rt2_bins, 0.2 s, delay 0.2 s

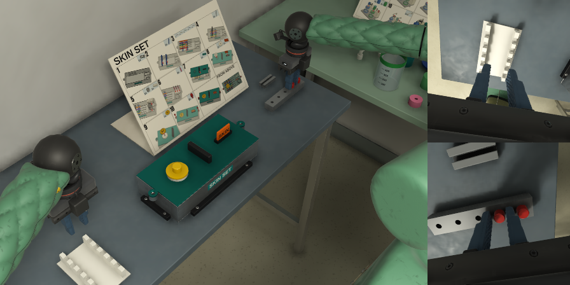R 829 -484 37, 0 0 -100, 19 -98 0, 23. L 647 339 162, 0 0 -100, 19 -98 0, 26. Camera -65 519 1099, 56 -43 -71, -60 -80 1

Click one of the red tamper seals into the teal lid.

0 128 128 128 128 128 128 255 128 128 128 128 128 128 196
